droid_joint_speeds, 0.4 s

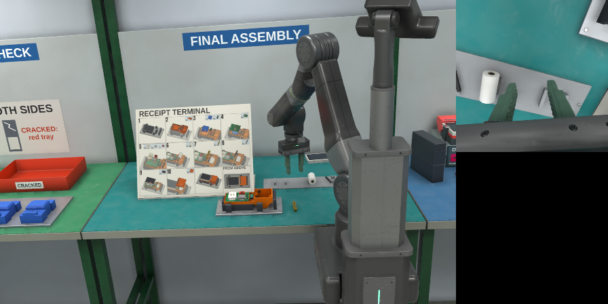R joints -30 35 95 0 50 9, 481 168 79, 0 0 -100, -35 94 0, 41. Torso joints 462. Base. Camera -1277 261 840, 93 8 -36, 6 -100 -7

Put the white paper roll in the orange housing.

[0.37, 0.12, -0.12, 0.00, 0.00, 0.39, 0.63, 0.000, 0.000, 0.000, 0.000]
